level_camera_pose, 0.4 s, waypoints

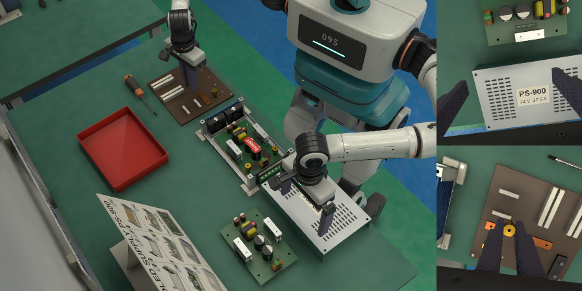R -180 1170 1071, -1 100 -1, -71 0 71, 17. L 123 1099 576, 0 100 0, -56 0 83, 128. Base. Camera 1267, -6 81 58, 100 8 0
R455793518499600499429500571017 L531775394500600500444500583128 B500500500

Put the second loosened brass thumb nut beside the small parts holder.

R466800531500600500441500581000 B499500500
